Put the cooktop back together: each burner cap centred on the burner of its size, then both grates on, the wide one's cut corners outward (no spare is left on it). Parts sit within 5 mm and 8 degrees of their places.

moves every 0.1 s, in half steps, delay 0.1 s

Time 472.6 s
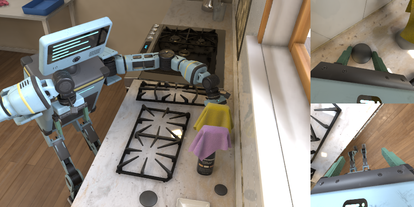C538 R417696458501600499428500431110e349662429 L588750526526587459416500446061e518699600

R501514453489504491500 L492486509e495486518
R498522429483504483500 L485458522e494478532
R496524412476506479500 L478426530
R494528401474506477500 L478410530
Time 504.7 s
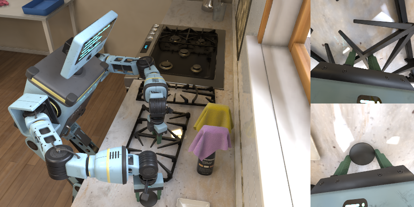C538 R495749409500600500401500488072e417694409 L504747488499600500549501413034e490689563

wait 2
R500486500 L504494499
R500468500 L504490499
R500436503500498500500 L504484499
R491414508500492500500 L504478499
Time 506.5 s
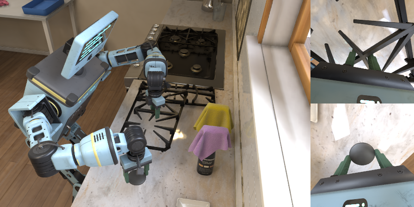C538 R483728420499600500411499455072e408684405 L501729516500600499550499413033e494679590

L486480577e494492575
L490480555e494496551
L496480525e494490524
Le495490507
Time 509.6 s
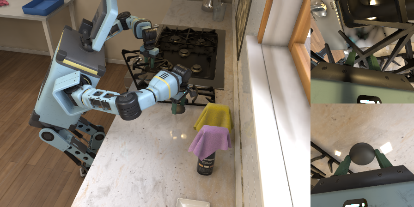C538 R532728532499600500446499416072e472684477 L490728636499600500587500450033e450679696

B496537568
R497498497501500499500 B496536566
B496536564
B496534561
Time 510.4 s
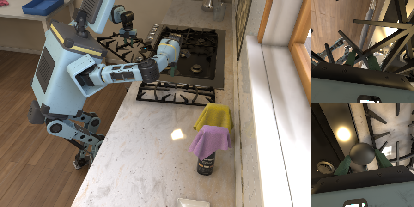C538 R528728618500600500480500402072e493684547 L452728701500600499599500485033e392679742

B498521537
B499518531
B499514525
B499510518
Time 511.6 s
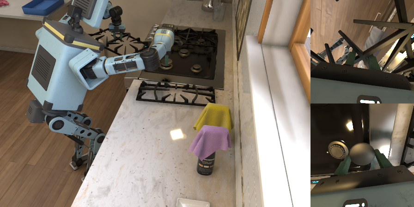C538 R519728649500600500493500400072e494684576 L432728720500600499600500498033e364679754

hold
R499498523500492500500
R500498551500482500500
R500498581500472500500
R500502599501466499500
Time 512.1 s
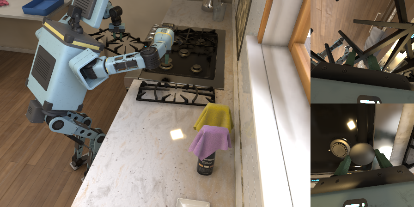C538 R520728654499600500500500400072e494684582 L432728720500600500600500498033e364679754

R500512605500464497500 L499482499
R499524598500466497500
R499538565501478499500
R500544527501490499500
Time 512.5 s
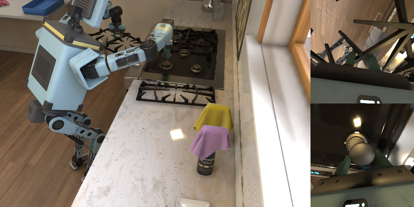C538 R520731676500600499525499403072e491686605 L433728720500600500600500499033e364679754

R501530504
hold
hold
hold
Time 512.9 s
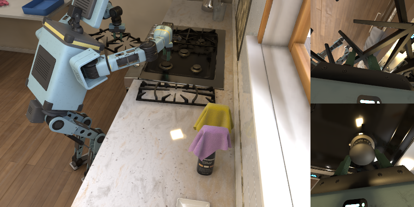C538 R520738680500600500529500404072e491689608 L433728720500600499600500498033e364679754

hold
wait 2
R499496496
hold
hold
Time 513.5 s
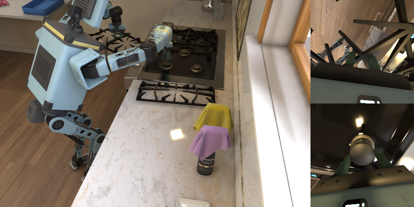C538 R520738680500600500529500404072e491689608 L433728720500600499600500498033e364679754

R499498499
hold
R497508497
R497526497
R497542497
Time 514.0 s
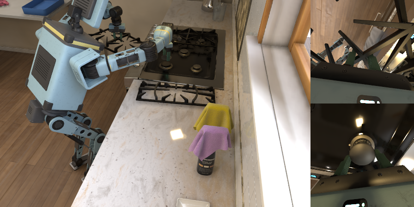C538 R520739680500600500529500404072e491689608 L432728720500600499600500498033e364679754

R497550497
R499542496
R499528496
R497512497
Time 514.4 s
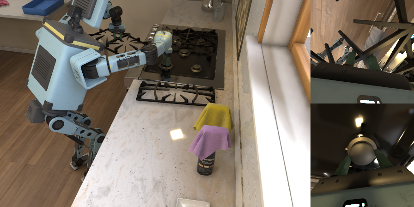C538 R520749679500600500529500404072e492694607 L433728720500600499600500498033e364679754

hold
hold
R497502497500498500513
hold
hold
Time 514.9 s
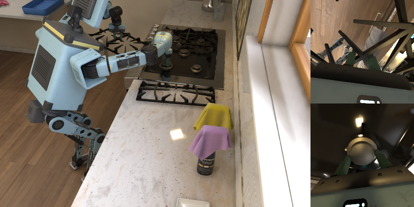C538 R520750679500600500529500404072e492695607 L432728720500600499600500498033e364679754

hold
R499498499
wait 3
R499488499e499488501
R499476499
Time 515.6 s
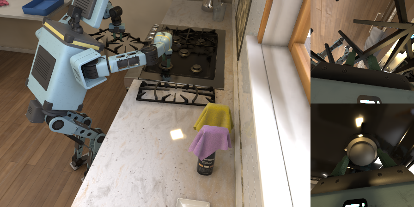C538 R520750679500600500530500405085e492695607 L432728720500600499600500498033e364679754

R499456499
R497442497
R497428497
R499424499
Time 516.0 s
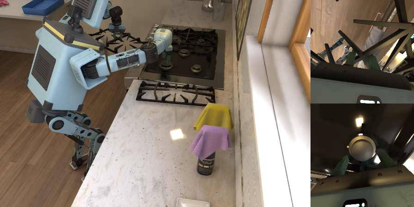C538 R520742679500600500530500405085e492691607 L433728720500600499600500498033e364679754

R499436499
R499456499
R499476499
R499490499
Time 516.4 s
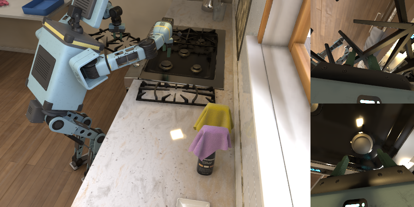C538 R520729679500600500530500405085e490685608 L432728720500600499600500498033e364679754

hold
hold
hold
B500500496
B501501489
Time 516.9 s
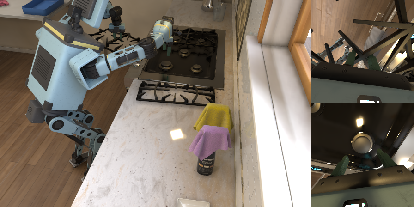C538 R520728679500600500530500405085e490684609 L433728720500600499600500498033e364679754

B503503481
B504504473
B505505466
B505506459
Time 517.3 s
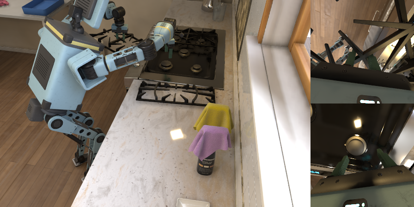C538 R524728671500600500524500403085e489684603 L439728717500600499600500492033e372679755

B506507451
R497498497 B507507445
B508508440
B509508434
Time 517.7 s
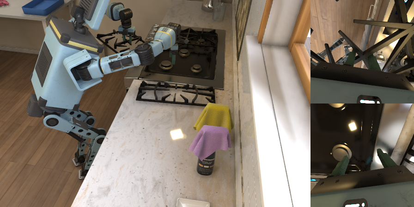C538 R530728649500600500509500400085e486684589 L453728708499600500597500477033e391679756

B510509430
B510510425
B510510422
L496480498 B511511419
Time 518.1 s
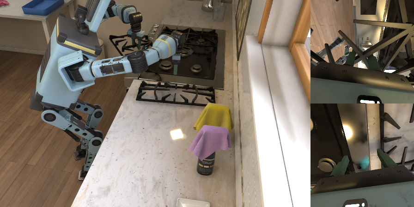C538 R533728618500600500487500401085e477684569 L470728691499600500590501456033e419679752

B511511419
B511511416
B511511415
B511511417
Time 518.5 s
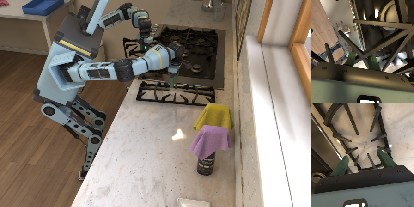C538 R528728581500600500463500407085e462684548 L485728668499600500576500435033e451679740

B511510418
B511510420
B511510422
B510510425
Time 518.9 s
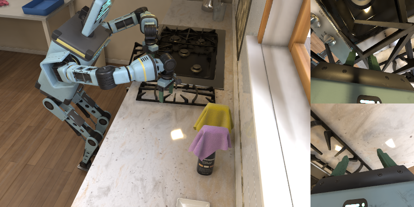C538 R514728548500600500441500419085e442684531 L494728642499600500558501419033e478679720

B509509430
B509509433
B508508439
B507508445
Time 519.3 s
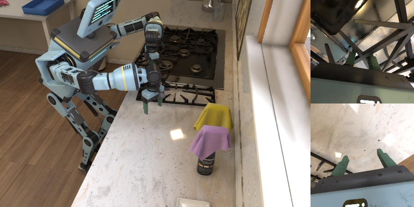C538 R496728523500600500426500433085e422684521 L496728619499600500540500408033e497679698

B506507452
B506506458
B505504465
B504503473
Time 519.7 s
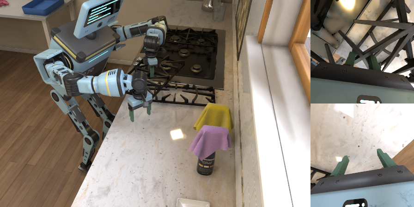C538 R482728509500600500417500444085e406684517 L495728604499600500527500404033e508679681

B502503481
B501502489
hold
hold
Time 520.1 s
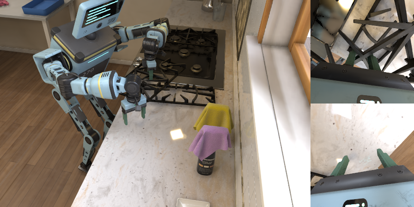C538 R476728504500600500414500448085e400684516 L494728599499600500522500402033e512679673

hold
hold
hold
L506480513500506500500
L517480528500514500500
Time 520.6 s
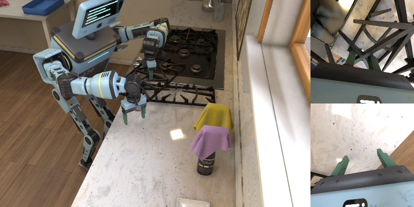C538 R476728504500600500414500448085e400684516 L494728599499600500522500403033e512679673

L530480548501522499500
L538480560503526497500
L543480569503528497500
L546480572503530500500e503514572
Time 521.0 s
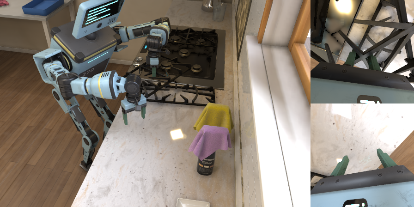C538 R476728504500600500414500448085e400684516 L501728608500600500506500400033e513682683

L548480572503530500500e499512574
L550482574501530499500e494510575
L550480574502530496500e490506573
L548478572503530497500e488506567
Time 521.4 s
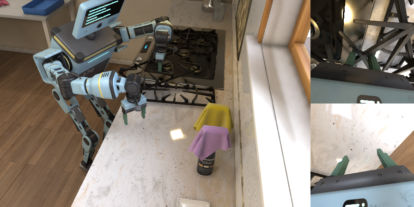C538 R476728504500600500414500448085e400684516 L511729623499600500479500402033e513686699

L547480571503530497500e485506564
L547480571501530499500e484512563
L548478572500530497500e481510560
L548480572503530497500e480506556
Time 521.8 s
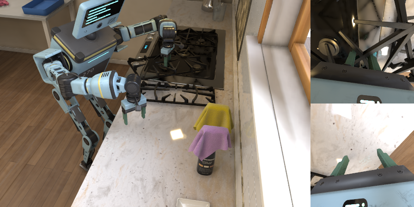C538 R476728504500600500414500448085e400684516 L522728639499600500454500411033e510689713

L547480571503530497500e480508550
L549478569502530496500e481510544
L549480569500530497500e479508543
L549480569500530497500e481506536
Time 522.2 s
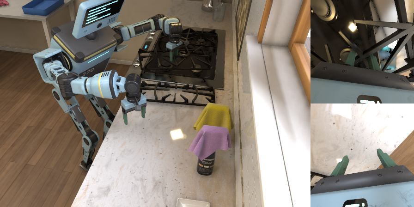C538 R476728504500600500414500448085e400684516 L533729655499600500431499427033e506693724

L546484566500528497500e481506533
L541490560502524496500e483508529
L528498540503514497500e488504519
L513504518501506499500e494506511
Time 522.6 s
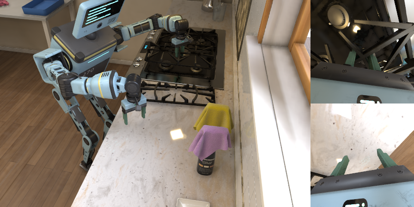C538 R476728504500600500414500448085e400684516 L543730670499600500416499446033e502695732

L503498503e495504507
L500486497500500497500e499498501
L497478497e499496501
Le499496501
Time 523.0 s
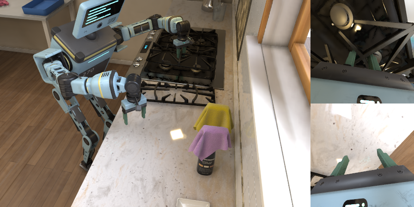C538 R476728504500600500414500448085e400684516 L545734673499600500414500449033e501696733

L496480498
hold
hold
L497478497499502499500
hold
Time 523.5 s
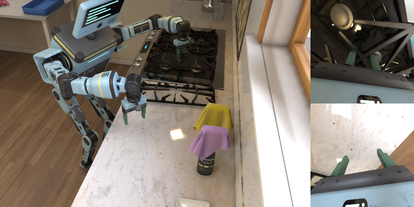C538 R476728504500600500414500448085e400684516 L545734673499600501414500449033e501696733

hold
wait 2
L496478498500500497500
L495478497
hold
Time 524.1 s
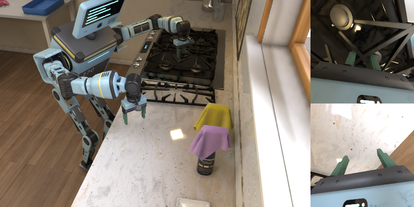C538 R476728504500600500414500448085e400684516 L545734673499600500414500450033e501696733

hold
hold
L501500499
L504522499500502497500
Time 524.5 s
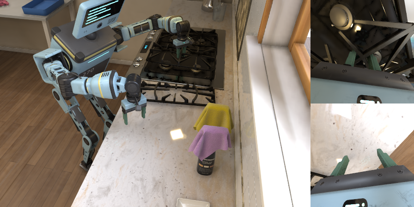C538 R476728504500600500414500448085e400684516 L545734673500600500414500450033e501696733

L503536500500502497500
L500534500
L494520500
L494502500500500500500
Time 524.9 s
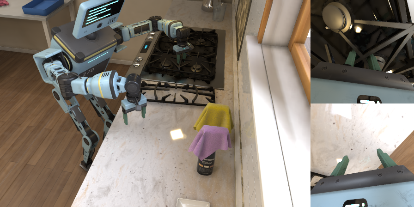C538 R476728504500600500414500448085e400684516 L546746673501600500413501451033e501699734

L496486498
L499482499
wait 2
L499500499499500499525
hold
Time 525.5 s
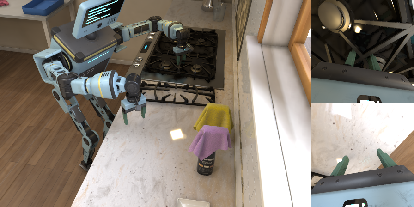C538 R476728504500600500414500448085e400684516 L546747673500600500413500450033e501700734

hold
hold
hold
hold
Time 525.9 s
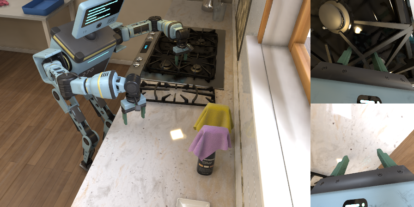C538 R476728504500600500414500448085e400684516 L546747672501600499413500450058e501700734

hold
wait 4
L503502500
hold
L503502500
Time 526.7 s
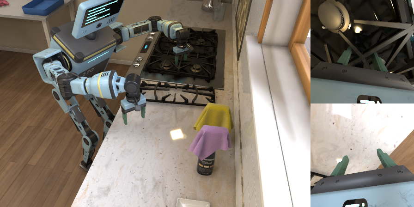C538 R476728504500600500414500448085e400684516 L546747673501600499413500450058e501700734

hold
hold
R501500504500500500483 L499496501
R507500523503500497500 L499484501
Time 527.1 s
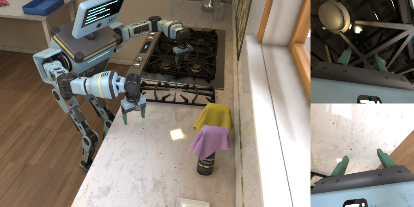C538 R476728504500600500414500448085e400684516 L546747673501600499413500450058e501700734

R513498547505498493500e500502497 L500468500e502486496
R521498575505496490500e496500498 L500442492500496500500e508478488
R527500596508496488500 L501422480500490503500e514472474
R529500608509496486500 L504428451494472508500e527474455
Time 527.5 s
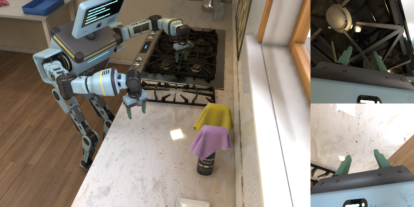C538 R479728516505600503416506447068e400685516 L546738671500600499414500449058e501697733

R531500609509496486500 L507446418491456514510
R532500605509496486500 L509472398489448515500
R531502607509496486500 L510488392487442512500
R531498609511494485500 L512496387482440510500
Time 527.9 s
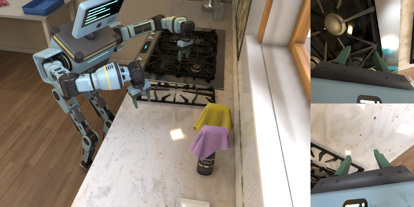C538 R486728540515598510418518445068e402685517 L548728654493599491436489424068e508692721

R529496608509494486500e526500520 L512498387481440509500e519492443
R531498607511496488500e528498523 L513500386480440507500
R531498607511496488500 L515498388478440506500
R531500607509496486500 L518498388479440503500
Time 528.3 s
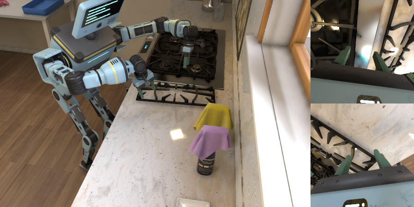C538 R492728563524595517423530444068e408685521 L551728629494597475476474406068e513691707

R528504604509496486500 L519498386479440500500
R521512580509496489500 L519498389477440499500
R514516552506498492500 L520496391478440496500
R507510526 L522496389479440492500e502490436
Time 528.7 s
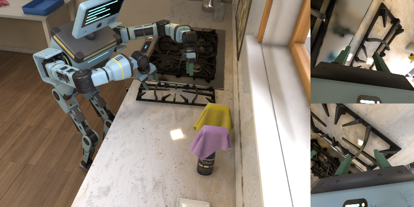C538 R497729582532592524427540444068e415687527 L555728605508592461519460410068e515691695

L521500395482442492500e498488432
L516508419485454492500e498492443
L511516447489470494500
L507510475493486495500
